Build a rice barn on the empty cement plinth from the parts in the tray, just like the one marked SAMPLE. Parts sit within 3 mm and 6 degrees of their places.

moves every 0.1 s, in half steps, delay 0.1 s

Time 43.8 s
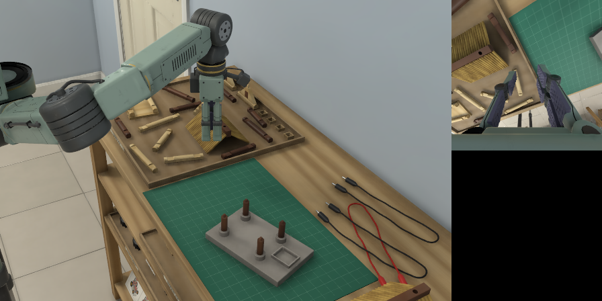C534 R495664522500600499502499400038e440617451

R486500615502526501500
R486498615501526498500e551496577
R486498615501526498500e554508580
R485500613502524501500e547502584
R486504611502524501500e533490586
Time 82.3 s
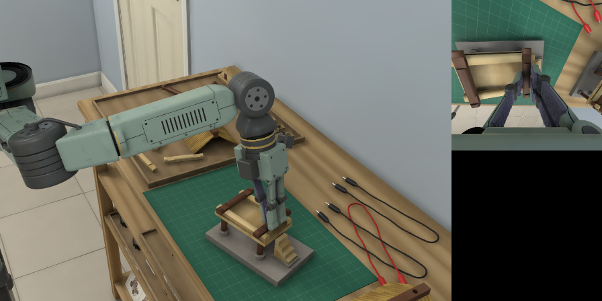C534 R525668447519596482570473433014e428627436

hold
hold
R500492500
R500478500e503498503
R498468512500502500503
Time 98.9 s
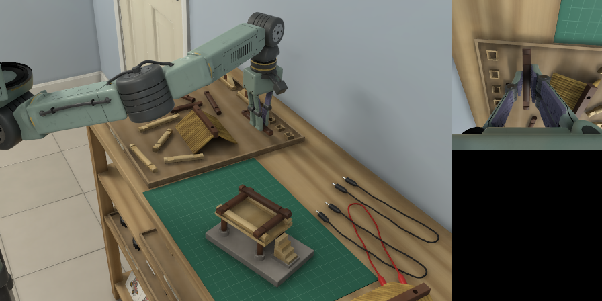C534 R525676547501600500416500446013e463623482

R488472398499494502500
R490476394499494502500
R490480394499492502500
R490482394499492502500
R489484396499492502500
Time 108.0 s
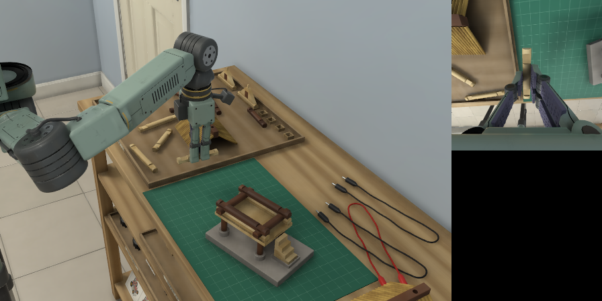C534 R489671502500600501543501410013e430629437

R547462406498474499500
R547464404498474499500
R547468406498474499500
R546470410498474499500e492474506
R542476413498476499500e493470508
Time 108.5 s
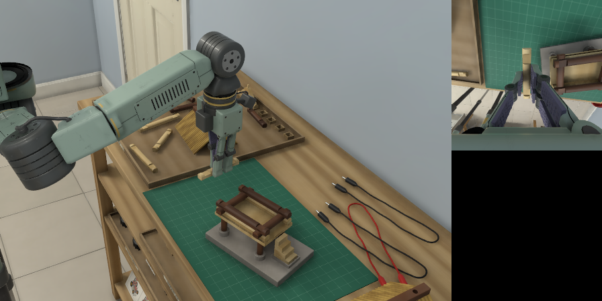C534 R501661477499600501563501422013e426627435

R536488427499480497500
R528504446499486497500
R518512470498492499500
R508516488498496499500
R503512499
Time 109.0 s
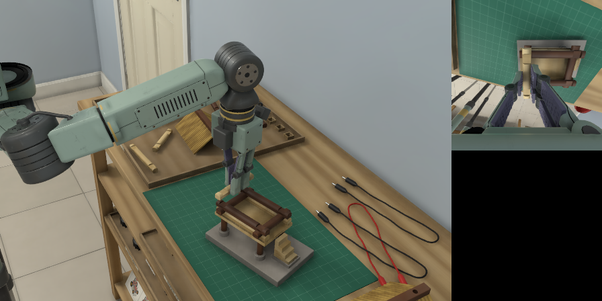C534 R508660462500600500573500432013e426624436

hold
hold
R500510500
R500518500
R500520500
R500516500
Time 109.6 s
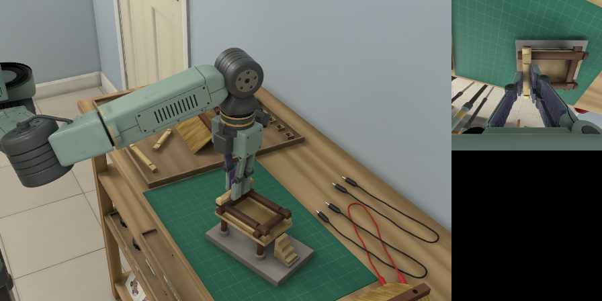C534 R508663462500600500573500432013e426626435

R500512500
R500510500
hold
hold
R502504501500500500519
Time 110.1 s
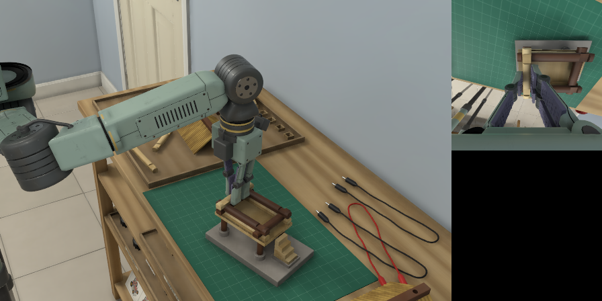C534 R508666462500600500573500432013e425627435

hold
R500502500
hold
hold
hold
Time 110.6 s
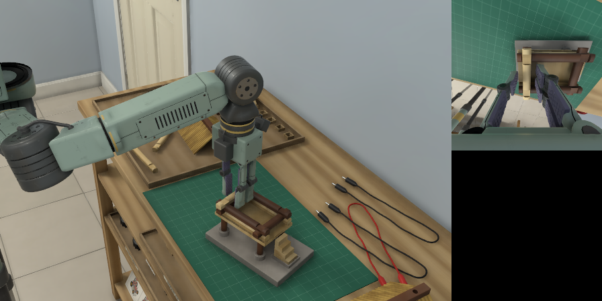C534 R508666462500600500573500432032e425627435

R500492500
R500478500
R495468509
R485466527500498500500
R471476552500492500500
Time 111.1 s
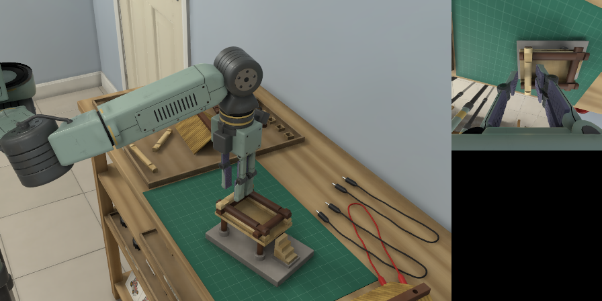C534 R508661463500600500573500432032e425626436

R457490575500488500500
R450502591500486500500
R446510596502486501500
R443516599501486503500
R443520599501486503500
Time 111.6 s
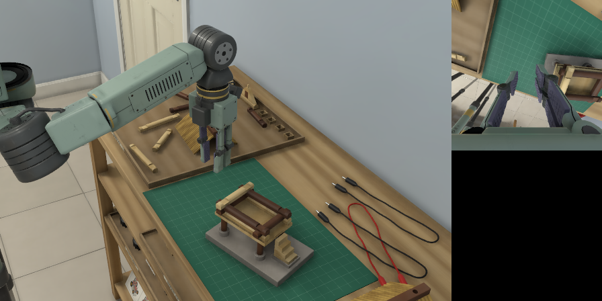C534 R496660485501600500580499441032e423623435

R444520604502484501500
R445518600502486501500
R445518600502486501500
R445518600501484503500
R445518600501484503500
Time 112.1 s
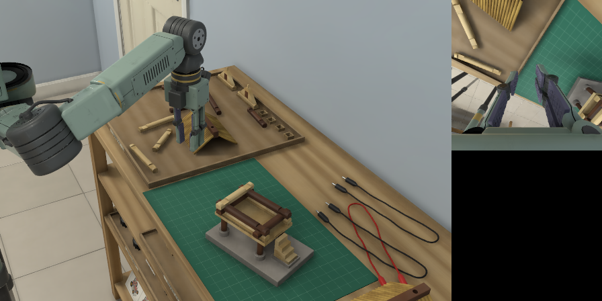C534 R481666512501600500588499452032e428622439

R446520598502486501500
R446522596502486501500
R446526596502486501500
R456530580502488501500e559524544
R462534566502488501500e559538540
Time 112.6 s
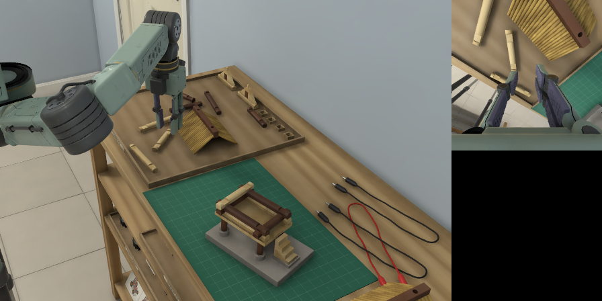C534 R466672537500600500593499464032e440618449

R478532541502492501500
R487526521
R496516505
R499508502
hold
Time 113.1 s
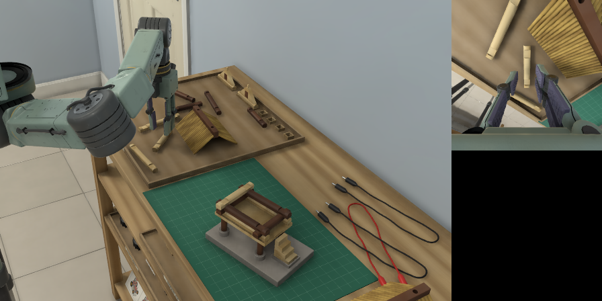C534 R462678545500600500595500468032e448624456

hold
hold
R502522501
R502542501
R502542501
R500528500
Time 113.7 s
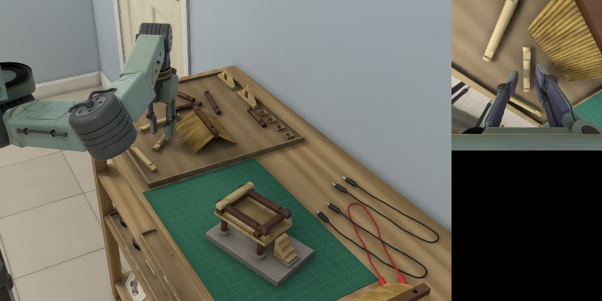C534 R462683545500600500595500468032e449626455

R498516499
R501508498
hold
hold
R499500502499498502468
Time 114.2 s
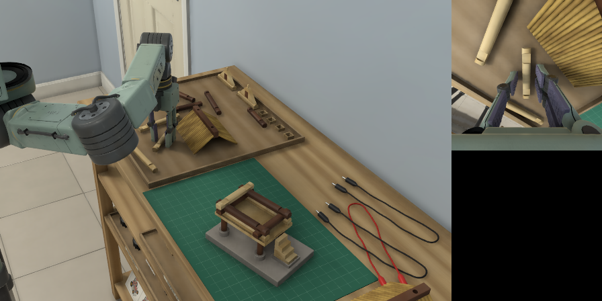C534 R462687545500600500595500468032e450628455

hold
R500502500500500500500
hold
hold
hold
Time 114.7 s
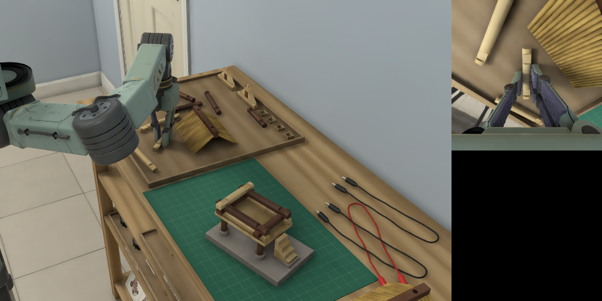C534 R462687545500600500595500469014e450628455

hold
hold
hold
hold
R501486498
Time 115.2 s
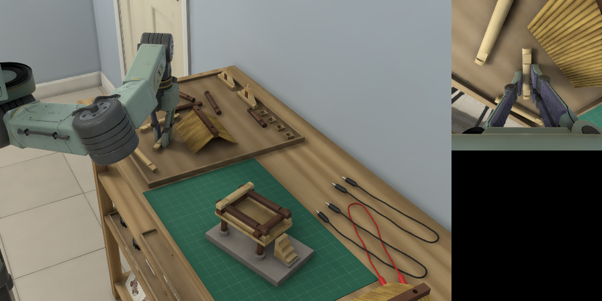C534 R462687545500600500595500469013e450628455

R505472491
R520460471498504499500
R533454448498508499500
R546454429500510500500
R554462416500510500500
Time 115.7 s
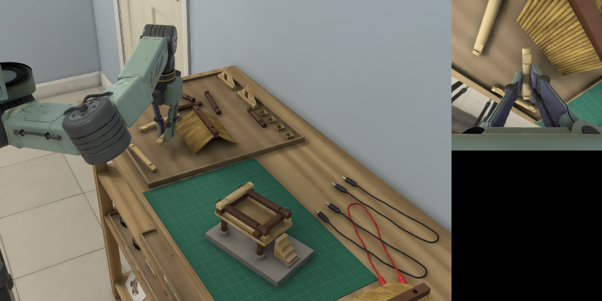C534 R466680539500600500594500466013e445626451

R558468411500510500500
R559470407498512499500
R559472407498512499500
R561472406498512499500
R559472407498510499500
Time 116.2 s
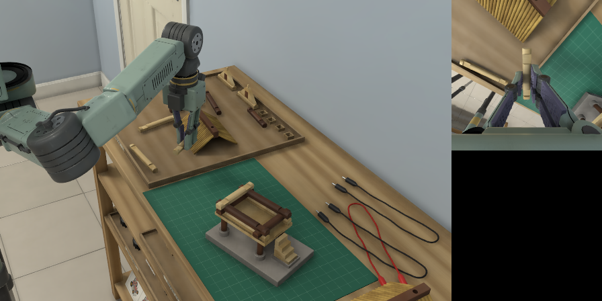C534 R481670515500600501590500457013e434627440

R558474409498510499500
R561472408498512499500
R561474408498512499500e484478499
R561472408498512499500e484462505
R558472409499512497500
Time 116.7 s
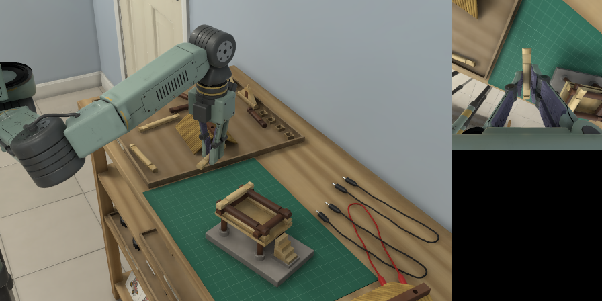C534 R497663490499600500585501448013e429626437

R561472408499512497500
R561476408499510497500
R561476406498510499500
R561482408498512499500
R559492412498512499500
